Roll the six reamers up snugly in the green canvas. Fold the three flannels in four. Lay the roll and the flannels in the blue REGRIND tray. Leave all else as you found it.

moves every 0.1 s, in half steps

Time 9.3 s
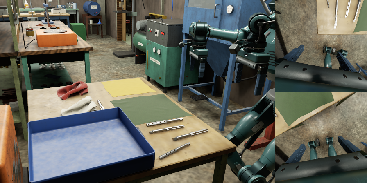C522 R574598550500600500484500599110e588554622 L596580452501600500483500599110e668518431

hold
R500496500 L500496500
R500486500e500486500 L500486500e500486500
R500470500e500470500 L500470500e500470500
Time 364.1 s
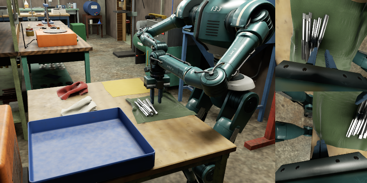C522 R533624558507598484427494432002e512566640 L524626518500600500596499529026e569577458

L496500536
L496502536500502500500
L496504536
L495506534500502500500
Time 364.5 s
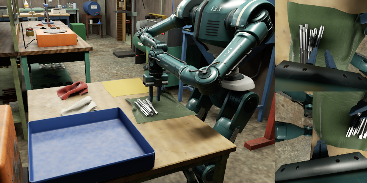C522 R533624558507598484427494432002e512566640 L523626524500600500596500528026e565578464

L495508530500504500500
L496510518
L499512507
L499510503
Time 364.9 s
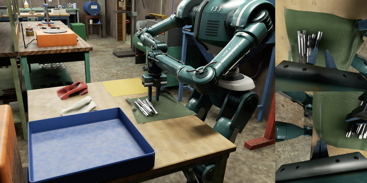C522 R533624558507598484427494432002e512566640 L522629529501600500596499526026e564579468

L500508500
L500504500
hold
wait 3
L500502500
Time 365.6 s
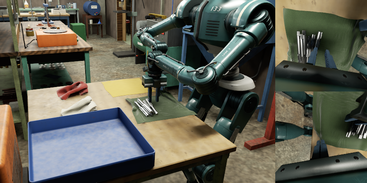C522 R533624558507598484427494432002e512566640 L522629529500600500596500526026e564579468

L500504500
L500504500
L500504500
L500504500
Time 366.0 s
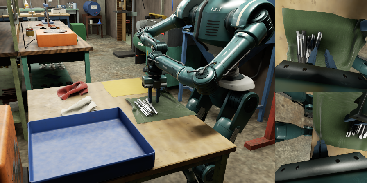C522 R533624558507598484427494432002e512566640 L522630529501600500596499526026e564579468

L500504500
hold
L500504500
L500500500
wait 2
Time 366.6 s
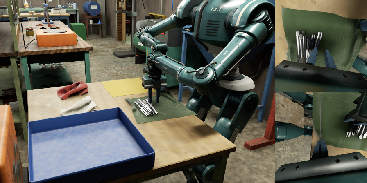C522 R533624558507598484427494432002e512566640 L522630529500600500596500526026e564580468

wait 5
L500502500
hold
L503502501
L505504502
L510504502
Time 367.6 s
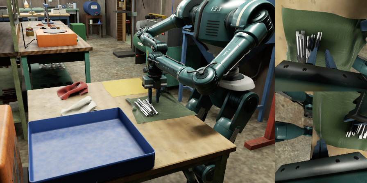C522 R533624558507598484427494432002e512566640 L522630529500600500596500527026e564580468

L510502502
L510502502
L510502502
L508502503
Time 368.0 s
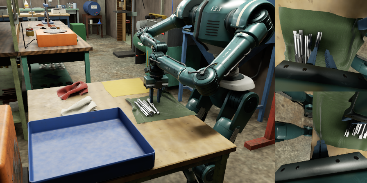C522 R533624558507598484427494432002e512566640 L524630529500600500596500526026e565580467

L505502502
hold
L503502501
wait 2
L503500501
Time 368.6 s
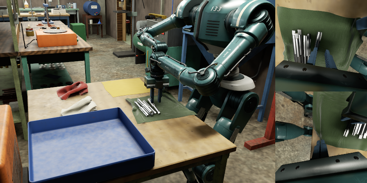C522 R533624558507598484427494432002e512566640 L525630529500600500596500526026e565580467

L502498499
L500494500
L497492499
L492494497
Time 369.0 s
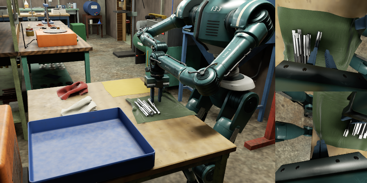C522 R533624558507598484427494432002e512566640 L525630529501600500596499526026e565580467

L487498496
L485502496
L486502498
L490504498
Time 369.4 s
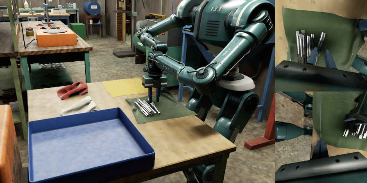C522 R533624558507598484427494432002e512566640 L522630529501600500596499526026e564579468

L497504499
L500504500
hold
hold
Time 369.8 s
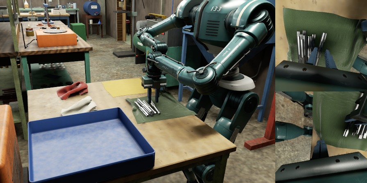C522 R533624558507598484427494432002e512566640 L521630528501600500596500526026e564579468

hold
L502502499500496500500
L501502497500494500500
L503504496500492500500
L503506496501492502500
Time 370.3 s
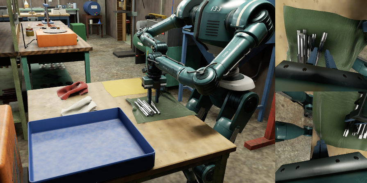C522 R533624558507598484427494432002e512566640 L522631528500600500595500530026e564580468

L503506496501492502500
L501506497500494500500
L499506498
L499508498500498500500
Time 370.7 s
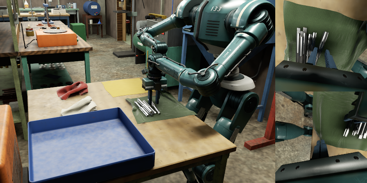C522 R533624558507598484427494432002e512566640 L522632527500600500594500534026e565581467

L501506497500498500500
L499504498
L497502499
L495500498
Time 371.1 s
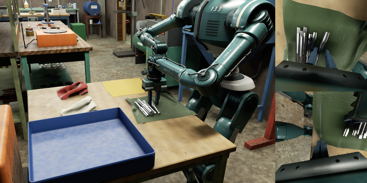C522 R533624558507598484427494432002e512566640 L522633527500600500594500535026e566581467

hold
L497500499
hold
hold
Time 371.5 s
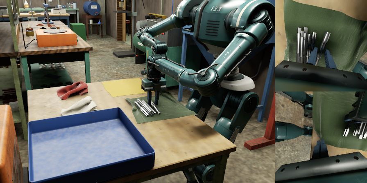C522 R533624558507598484427494432002e512566640 L521633527500600500594500535026e566581467

hold
L499500498500498500496
hold
L500500500500500500496
L500500500500500500496
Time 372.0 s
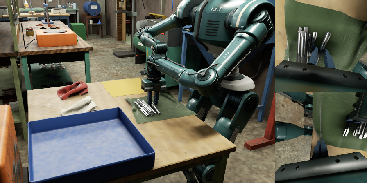C522 R533624558507598484427494432002e512566640 L521633527500600500593500536018e566581467

hold
L500500500500500500496
hold
L500500500500500500496
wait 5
L498498501
hold
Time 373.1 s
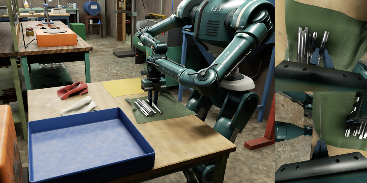C522 R533624558507598484427494432002e512566640 L521633527500600500593500536015e566581467

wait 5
L500498500
L500494500
L502488499
L502486499
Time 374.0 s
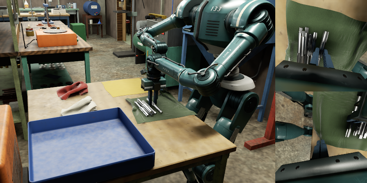C522 R533624558507598484427494432002e512566640 L521632527500600500593500536015e565581467

L500486500
L496486500
L489488496
L484494495
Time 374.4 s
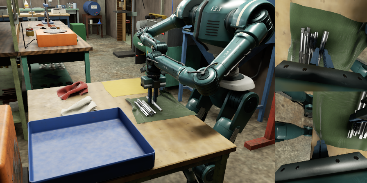C522 R533624558507598484427494432002e512566640 L520629527500600500593500536015e564579467

L483498493
L483500493498500501500
L484498495
L484498495
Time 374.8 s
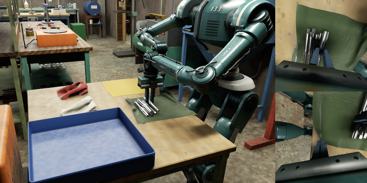C522 R533624558507598484427494432002e512566640 L516629525500600500593500536015e563578468

L487498496
L492500497
hold
hold
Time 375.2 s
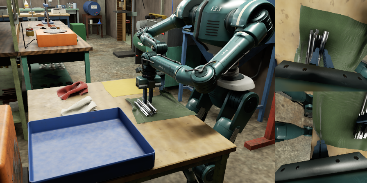C522 R533624558507598484427494432002e512566640 L514629524499600500593501536015e563578468

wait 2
L499500498
hold
L500502500
L500502500
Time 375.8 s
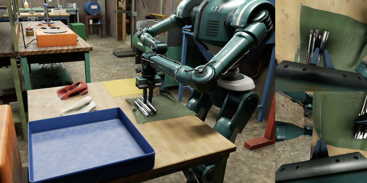C522 R533624558507598484427494432002e512566640 L514629524499600500593501536015e563578468

L500502500
L500502500
L500502500
L500502500
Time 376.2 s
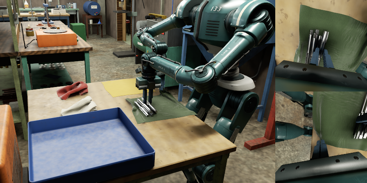C522 R533624558507598484427494432002e512566640 L514630524500600500593500536015e563578468

hold
L500500500
L500502500
hold
L500498500
hold
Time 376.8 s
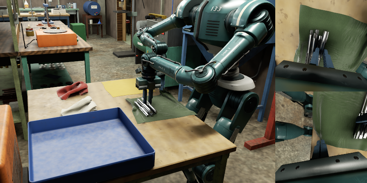C522 R533624558507598484427494432002e512566640 L514630524500600500593500536015e563578468

hold
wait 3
L500500500500502500510
L500500500500502500503
hold
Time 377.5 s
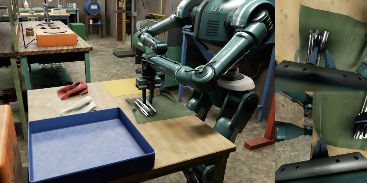C522 R533624558507598484427494432002e512566640 L514630524499600500594501535019e563578468

hold
hold
hold
hold
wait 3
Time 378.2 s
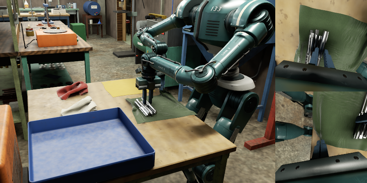C522 R533624558507598484427494432002e512566640 L514630524500600500594501535018e563578468

L500498500
L500494500
L500490500
L500490500
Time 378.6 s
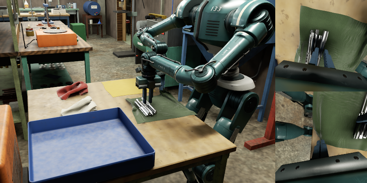C522 R533624558507598484427494432002e512566640 L514629524500600500594501535018e562578468

L500490500
L500488500
L500486500
L499482498499498498500
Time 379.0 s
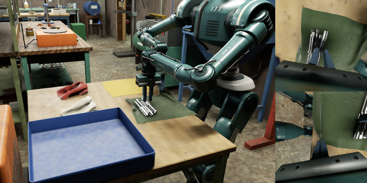C522 R533624558507598484427494432002e512566640 L514626524500600500594500535018e562577468

L498478496499496498500
L496478491500488500500
L493482481500480500500
L491484473500472500500
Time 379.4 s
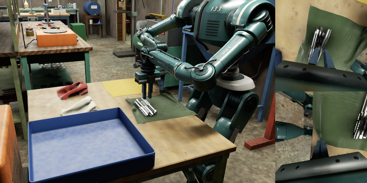C522 R533624558507598484427494432002e512566640 L513622521500600499589500545018e562576467

L488484472500470500500
L489484474500470500500
L489486474500472500500
L492490479500480500500
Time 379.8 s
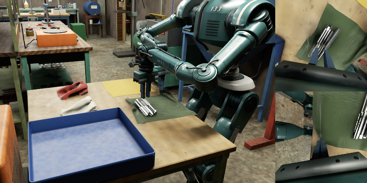C522 R533624558507598484427494432002e512566640 L511619516500600500579500561018e563575464

L496494488500488500500
L498496496500494500500
hold
L500500500
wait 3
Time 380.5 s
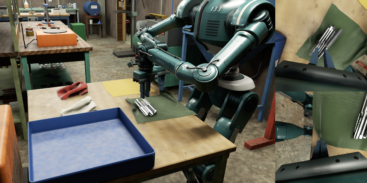C522 R533624558507598484427494432002e512566640 L511618515500600500575500566018e563575464

hold
hold
L499500498500498500520
L498500496500494500500
L494502492500484500500
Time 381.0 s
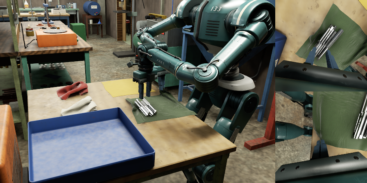C522 R533624558507598484427494432002e512566640 L510618514500600500573500568038e563575464

L491504487500474500500
L489504483500468500500
L487504479500466500500
L486504480500464500500
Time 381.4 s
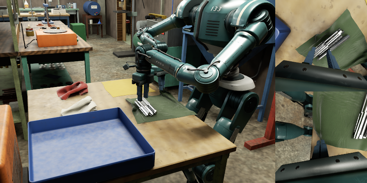C522 R533624558507598484427494432002e512566640 L508619510500600500555500584038e564576464

L488506481500464500500
L488504481500464500500
L488504481500464500500
L487504482500464500500
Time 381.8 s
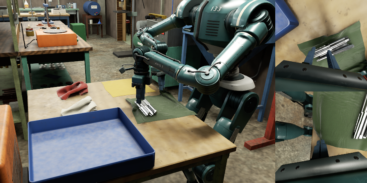C522 R533624558507598484427494432002e512566640 L505619507500600500534500594038e565577464

L487506482500466500500
L487508484500466500500
L488514486500464500500
L489518487500464500500
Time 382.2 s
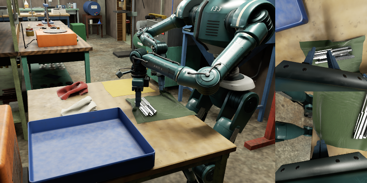C522 R533624558507598484427494432002e512566640 L503621503501600500508500600038e565579465

L490522489500466500500
L493522490500468500500
L494520492500470500500
L496512496500480500500
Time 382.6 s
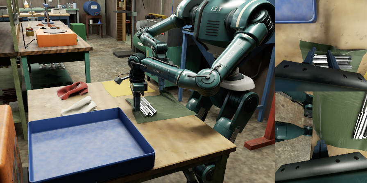C522 R533624558507598484427494432002e512566640 L501626501501600500482500598038e566581467

L496506497500490500500
hold
L500502500
hold
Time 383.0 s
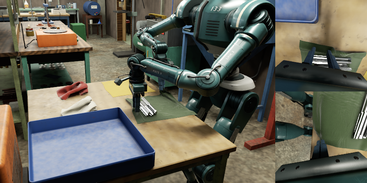C522 R533624558507598484427494432002e512566640 L501627501501600500479500598038e566581467

hold
hold
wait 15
L500502500
L500504500e499496494
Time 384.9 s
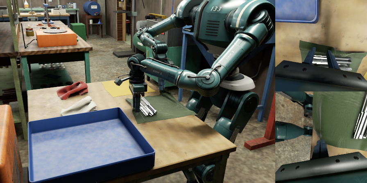C522 R533624558507598484427494432002e512566640 L501627501501600500479500598038e566581467

L499510498
L496512497
L497514499
L497516499
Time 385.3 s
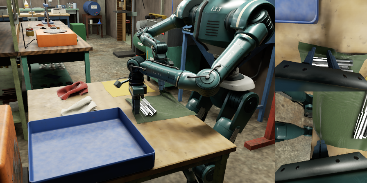C522 R533624558507598484427494432002e512566640 L500629500501600500479500598038e566581467

L497516499
L497514499
L498512501
hold
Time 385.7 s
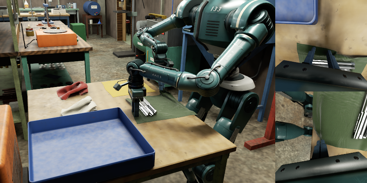C522 R533624558507598484427494432002e512566640 L500633500501600500479500598038e566582468

L500502500
hold
hold
hold
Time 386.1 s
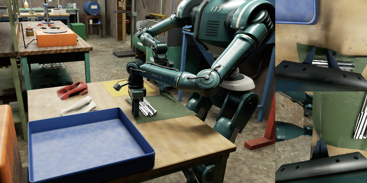C522 R533624558507598484427494432002e512566640 L500633500501600500479500598038e566582468

hold
hold
L500502500
L500504500
L500508500
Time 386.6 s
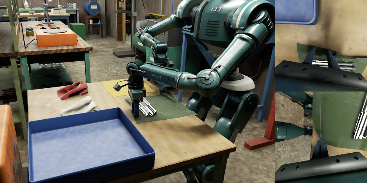C522 R533624558507598484427494432002e512566640 L500633500501600500479500598038e566582468

L500508500
L500508500
hold
hold
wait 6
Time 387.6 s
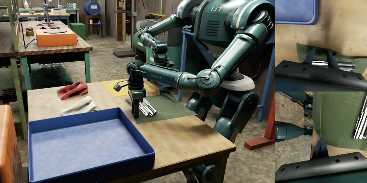C522 R533624558507598484427494432002e512566640 L500633500501600500479500598038e566582468

L500506500500500500497
hold
L502508499500500500497
hold
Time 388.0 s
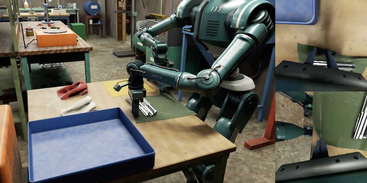C522 R533624558507598484427494432002e512566640 L500633500500600500479500598033e566582468

L502506499500500500497
hold
L502508499500500500497
hold
